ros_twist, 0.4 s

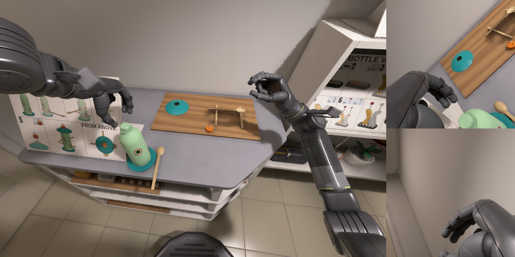R 536 -169 250, -12 99 11, 78 3 63, 17, tips 14 31 124, 23 63 125, 6 64 125, -10 40 66, -22 39 60. L 423 207 231, 0 0 -100, -96 26 0, 40, tips 15 -19 124, 24 -75 126, 7 -75 125, -10 -40 66, -21 -39 59. Base. Camera 142 3 506, 66 2 -75, 3 -100 0

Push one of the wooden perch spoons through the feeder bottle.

right_twist: {linear: {x: 0.000, y: 0.000, z: 0.000}, angular: {x: 0.00, y: 0.00, z: 0.00}}
right_gripper: {position: 0.018}
right_thumb: {thumb_x: 0.000, thumb_y: 0.000, thumb_z: 0.000}
right_index: {index_x: 0.000, index_y: 0.000, index_z: 0.000}
right_middle: {middle_x: 0.000, middle_y: 0.000, middle_z: 0.000}
right_ring: {ring_x: 0.000, ring_y: 0.000, ring_z: 0.000}
right_little: {little_x: 0.000, little_y: 0.000, little_z: 0.000}
left_twist: {linear: {x: 0.002, y: 0.001, z: -0.064}, angular: {x: 0.00, y: 0.00, z: 0.00}}
left_gripper: {position: 0.040}
left_thumb: {thumb_x: 0.000, thumb_y: 0.000, thumb_z: 0.000}
left_index: {index_x: 0.000, index_y: 0.000, index_z: 0.000}
left_middle: {middle_x: 0.000, middle_y: 0.000, middle_z: 0.000}
left_ring: {ring_x: 0.000, ring_y: 0.000, ring_z: 0.000}
left_little: {little_x: 0.000, little_y: 0.000, little_z: 0.000}
cmd_vel: {linear: {x: 0.000, y: 0.000}, angular: {z: 0.000}}
